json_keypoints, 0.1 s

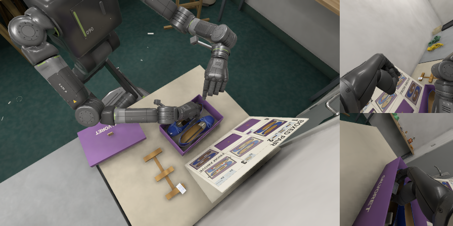R 561 31 33, 31 16 -94, 18 96 22, 38, tips 15 21 124, 24 74 125, 6 74 125, -10 41 62, -22 39 57. L 599 -4 314, 22 -57 -79, -28 74 -61, 0, tips 21 -44 80, 18 -48 125, 6 -44 74, -10 -40 66, -23 -39 60. Base. Camera 688 -354 902, -24 35 -91, 81 59 1
{"right": {"points": [523.3, 11.8, 145.5, 555.7, 2.9, 26.7, 565.8, 58.2, 39.3], "thumb": [15.4, 21.3, 124.0], "index": [23.5, 74.0, 125.2], "middle": [6.1, 73.8, 125.4], "ring": [-9.6, 41.0, 62.5], "little": [-21.7, 39.3, 56.8]}, "left": {"points": [572.4, 63.9, 408.8, 596.3, 3.0, 307.6, 601.9, -11.8, 319.8], "thumb": [20.8, -44.3, 80.2], "index": [17.5, -48.0, 124.6], "middle": [6.2, -43.7, 74.3], "ring": [-10.4, -40.0, 66.0], "little": [-22.7, -38.6, 59.5]}, "base": [0.0, 0.0, 0.000]}

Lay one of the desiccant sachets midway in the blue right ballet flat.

{"right": {"points": [523.4, 11.7, 146.2, 555.9, 3.6, 27.7, 565.8, 57.1, 39.8], "index": [23.5, 73.0, 125.1], "middle": [6.0, 73.3, 125.2], "ring": [-9.7, 41.1, 62.3], "little": [-21.4, 39.3, 57.6]}, "left": {"points": [572.4, 63.7, 408.8, 596.2, 2.9, 307.6, 601.9, -11.9, 319.8], "thumb": [20.8, -44.4, 80.1], "index": [17.6, -47.7, 124.8], "middle": [6.1, -43.5, 75.0], "ring": [-10.4, -39.7, 66.4], "little": [-22.7, -38.6, 59.4]}, "base": [0.0, -0.2, 0.000]}
